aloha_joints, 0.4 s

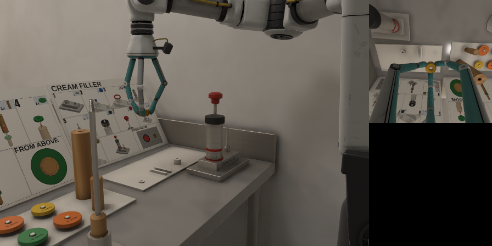R joints 80 49 -76 99 84 -98 -15, 607 -281 207, 0 0 -100, 45 90 0, 25, tips 0 -18 199, 17 10 199, -17 10 199. Torso joints 458. Base. Camera 1 391 371, 56 -80 -22, -82 -57 0
[1.400, 0.858, -1.323, 1.721, 1.464, -1.702, -0.268, 0.14, 0.000, -0.018, 0.199, 0.017, 0.010, 0.199, -0.017, 0.010, 0.199, 0.458, 0.000, 0.000, 0.000]

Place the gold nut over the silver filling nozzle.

[1.502, 0.949, -1.259, 1.591, 1.525, -1.831, -0.511, 0.06, 0.000, -0.011, 0.197, 0.008, 0.004, 0.196, -0.005, 0.003, 0.196, 0.458, 0.000, 0.000, 0.000]
